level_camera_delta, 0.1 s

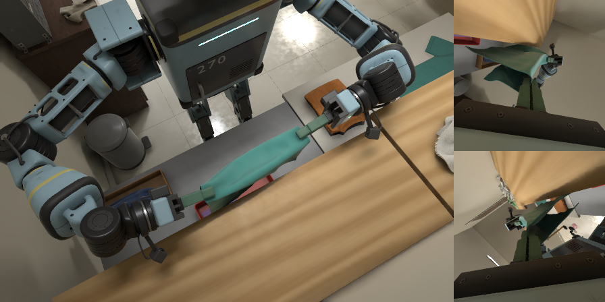R -74 578 139, 85 31 41, -42 89 18, 2. L 139 590 277, -86 25 -45, -15 -96 -24, 2. Base. Camera 1045, -5 93 37, 100 6 0

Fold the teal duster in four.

R508502485505504507501 L506503488502500496501 B500500500
